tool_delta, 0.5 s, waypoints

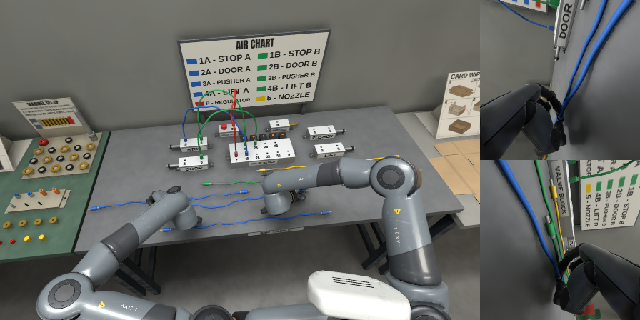R 223 843 534, 70 70 9, 2 -16 99, 0, tips 16 34 107, 25 58 109, 6 44 68, -13 41 60. L -347 841 462, -70 71 -5, 27 21 -94, 1, tips 15 -33 107, 25 -57 109, 6 -44 68, -13 -40 60. Base. Camera 854, -2 77 64, 100 3 0

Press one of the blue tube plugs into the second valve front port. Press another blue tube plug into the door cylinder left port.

R490502466514556501499t504511494i499488493m500500495r500501496 L491496466484555496499t504486493i499514491m500500496r500499497 B500500500
